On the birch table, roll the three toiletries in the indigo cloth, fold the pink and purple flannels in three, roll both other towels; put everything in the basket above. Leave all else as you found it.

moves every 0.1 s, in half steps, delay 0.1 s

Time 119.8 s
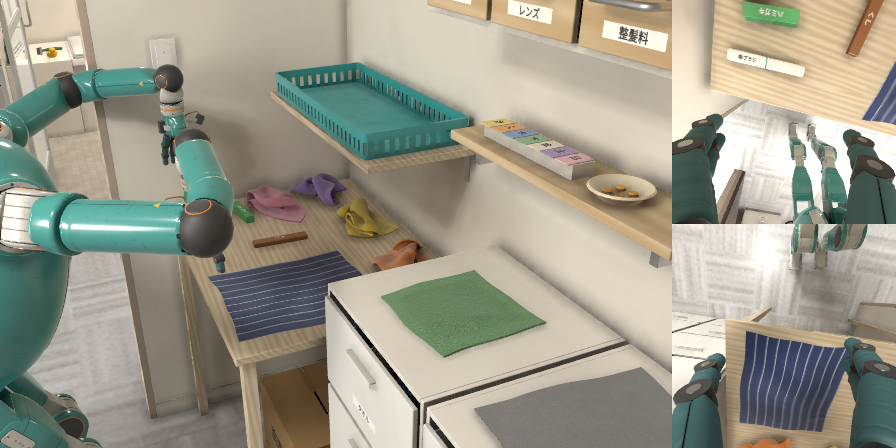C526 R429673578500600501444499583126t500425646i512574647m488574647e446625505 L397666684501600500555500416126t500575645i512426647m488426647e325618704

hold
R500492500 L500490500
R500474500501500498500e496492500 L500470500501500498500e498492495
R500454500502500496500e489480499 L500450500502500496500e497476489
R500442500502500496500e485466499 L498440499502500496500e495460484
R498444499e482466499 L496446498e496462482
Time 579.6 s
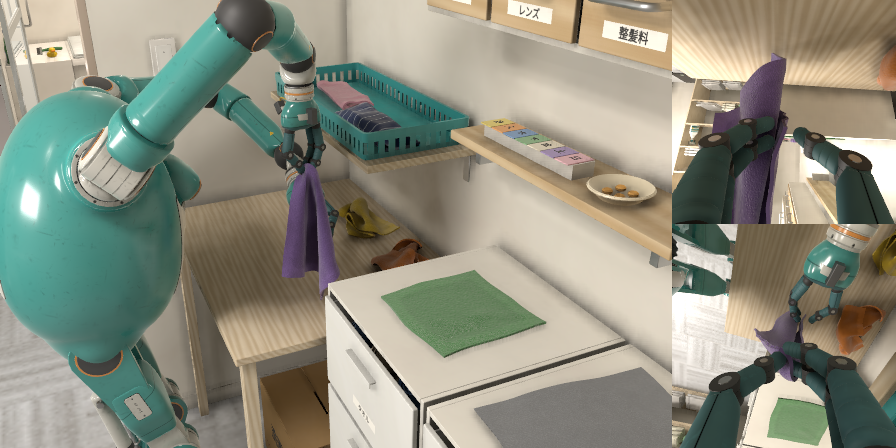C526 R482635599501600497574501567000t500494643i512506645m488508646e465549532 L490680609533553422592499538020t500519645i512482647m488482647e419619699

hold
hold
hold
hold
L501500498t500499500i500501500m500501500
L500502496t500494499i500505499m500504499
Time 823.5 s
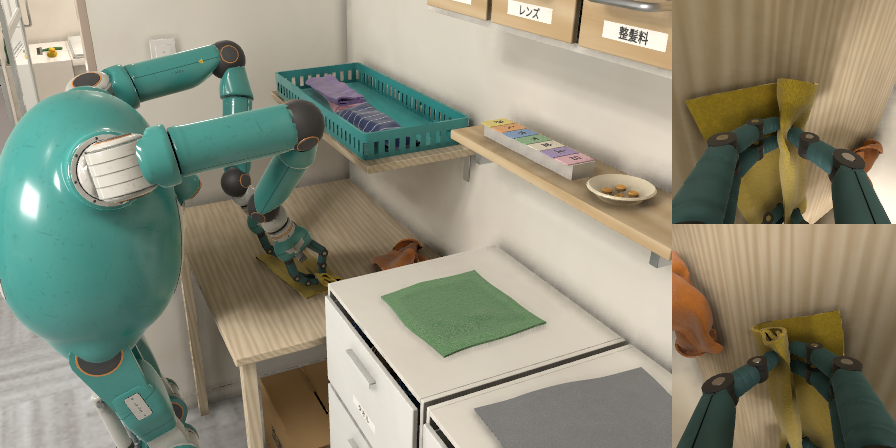C526 R485710616543587522419548466013t500484646i512514647m488514647e483600562 L467710649546587515581452533009t500513645i512488646m488487647e434595678

R496500500497500512500t500496500i500503500m500503500 L496498498497500512500t500506501i500494500m500495500e493494510
R494498499495500511500t500496500i500503500m500503500 L495498497497500512500t500506501i500494500m500495500
R493498497496500509500t500499500i500501500 L495500497496500509500i500497500m500497500e494496508
R493500497496500509500t500498500i500502500m500502500 L493500497496500509500t500503500i500497500m500497500e494500513
R493500497495500511500i500502500m500502500e497488505 L491500496495500511500t500501500e495498511
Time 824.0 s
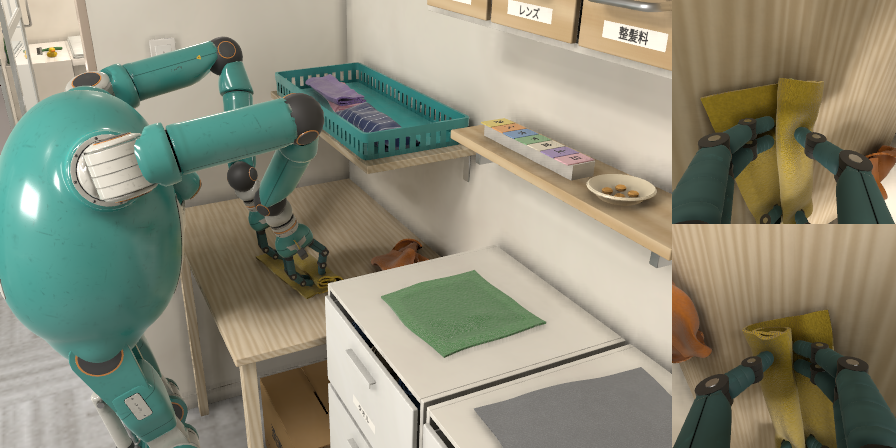C526 R483710615535592518415539465021t500480646i512518647m488518647e483597562 L465710648537592512585461535023t500521646i512481647m488481647e432594681

R493500497498500510500m500502500e496488503 L493500497496500509500e494498508
R492498498499500506500e497490501 L495498497497500507500e494500508
R491500496497500505500t500499500i500501500m500501500e499496502 L491500496497500505500t500501500i500499500m500499500e495504511
R491502496497500505500 L491502496498500504500e494508513
R495498497498500504500i500501500m500501500 L492500498498500504500m500499500e492506512
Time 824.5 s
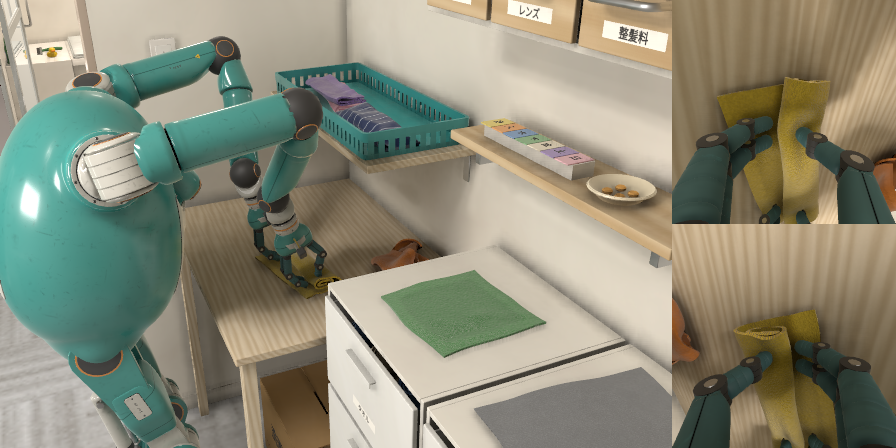C526 R481710614529594516413533464025t500478646i512520647m488520647e483595563 L463710647531594509587467536025t500522646i512480647m488480647e431594683

R493500497498500504500 L492500498498500504500e492506512
R493502497498500504500 L493502497498500504500e494510513
R492500498498500504500 L495500497498500504500e495508511
R492500498498500504500 L492500498498500504500t500499499e495506511
R493500497498500504500 L493500497498500504500e497504505
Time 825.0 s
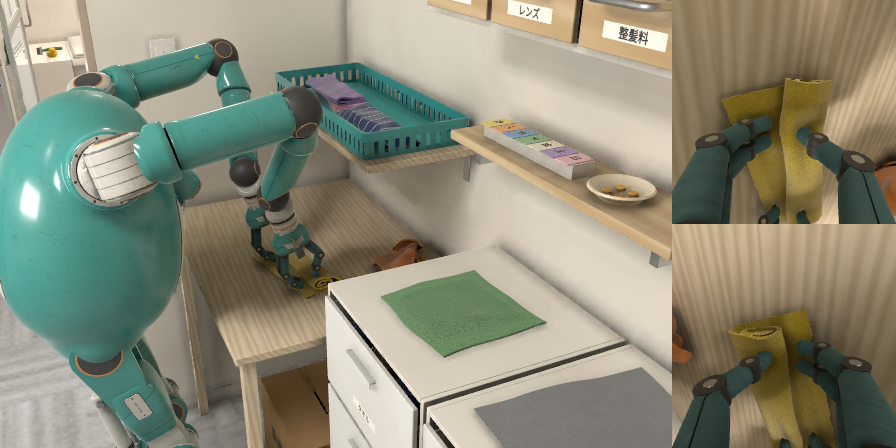C526 R479710613525596514412529463026t500478646i512521647m488521647e482595563 L461710647528596508589471536027t500523646i512479647m488479647e429596687

R495500497498500504500 L493500497498500504500
R496500498498500504500 L496500498499500506500
R496500498498500504500 L496500498
L498500499499500502500
R500500500499500502500
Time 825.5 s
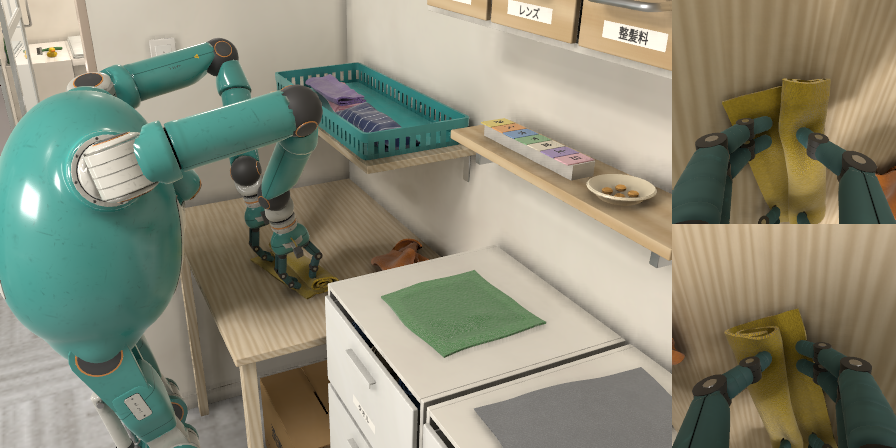C526 R477710613522597513411526463026t500478646i512521647m488521647e482594563 L460710646525597507590475537026t500522645i512479647m488479647e429596686

hold
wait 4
L501500498
hold
Lt500500501
hold
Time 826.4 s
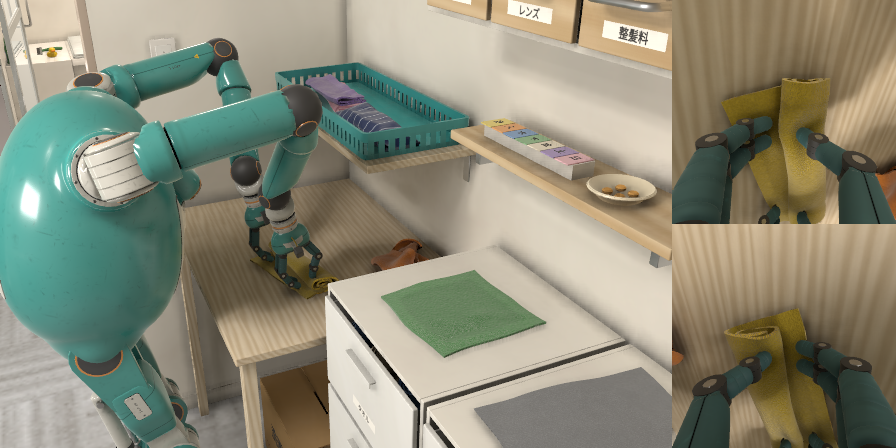C526 R477710613522597513411525463026t500478646i512521647m488521647e482594563 L460710646525597507590475537026t500522646i512479647m488479647e429596686

hold
R502500501503500495500t500497500i500504500m500503500
R504498500505500489500
R506498501507500486500t500494500i500506500m500506500
R509496504507500486500t500497500i500503500m500503500
R511496505504500486500t500494500i500506500m500506500 Lt500500499
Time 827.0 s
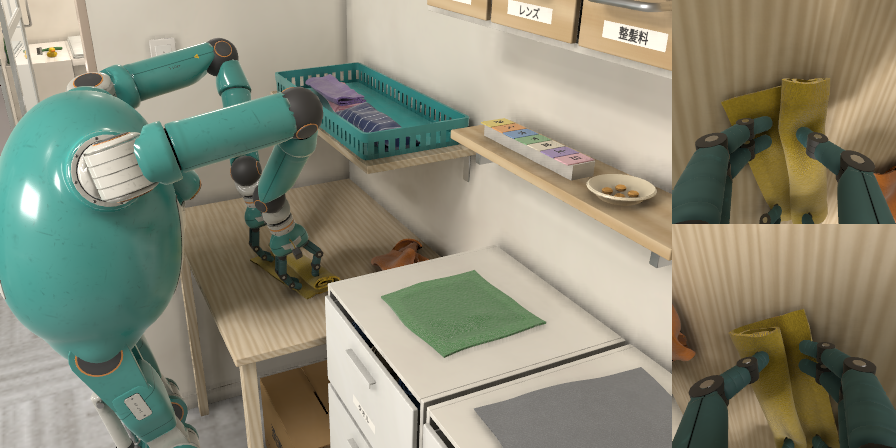C526 R479709613531594517413535464035t500473646i512526647m488526647e483595562 L460710646525597507590475537026t500522646i512479647m488479647e429596686

R511496505504500486500t500497500i500503500m500503500
R513498506t500495500i500505500m500505500
R516500508500500500500t500497500
R518500509t500496500i500504500m500505500
R518500509501500503500m500503500
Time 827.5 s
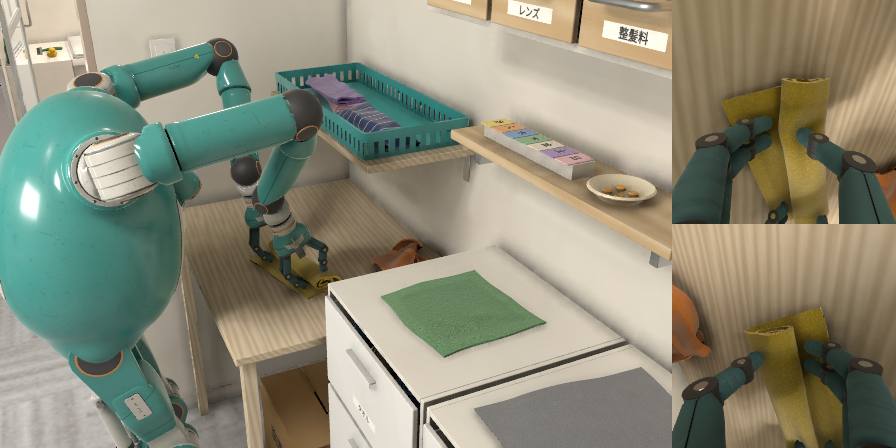C526 R483709615536592518415540465046t500468646i512531647m488531647e483596563 L460710646525597507590475537026t500522645i512479647m488479647e429596686

R519500507500500504500t500497500i500503500m500503500
R519500507t500497500m500502500
R517500506i500502500
R511500505499500502500
hold
